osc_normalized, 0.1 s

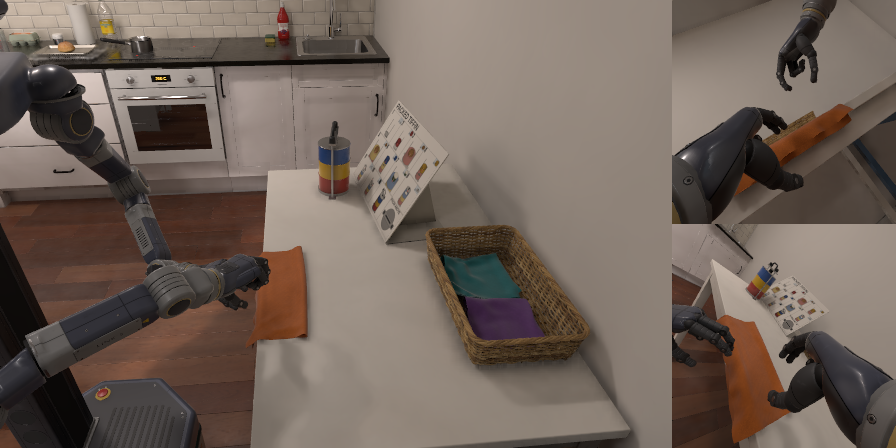R 515 -106 943, 32 30 -90, 52 74 43, 54, tips 15 12 124, 24 81 125, 6 81 125, -10 41 66, -21 39 60. L 462 8 824, 81 -37 -46, -41 19 -89, 77, tips 15 -1 124, 24 -92 125, 7 -92 125, -10 -40 66, -21 -39 59. Base. Camera 635 -859 1604, 6 83 -55, 100 -7 0

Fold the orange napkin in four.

[0.061, 0.052, 0.006, -0.061, 0.008, 0.069, -0.16, 0.000, 0.000, 0.000, 0.000, 0.000, 0.000, 0.000, 0.000, 0.000, 0.000, 0.000, 0.000, 0.000, 0.000, 0.000, 0.022, -0.006, 0.005, -0.014, -0.036, 0.002, -0.63, 0.000, 0.000, 0.000, 0.000, 0.000, 0.000, 0.000, 0.000, 0.000, 0.000, 0.000, 0.000, 0.000, 0.000, 0.000, 0.000, 0.000, 0.000]
